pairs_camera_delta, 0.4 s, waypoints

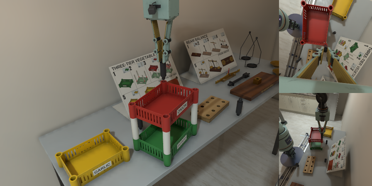R 100 -158 946, 8 87 48, -78 -24 58, 14. Base. Camera 683, -9 -87 -48

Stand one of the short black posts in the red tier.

position x=+1 y=+17 z=+9 rotation rx=+0.1 ry=+0.0 rz=+0.0 grip=-14 | base forward=+0 left=+0 turn_left=+0.0
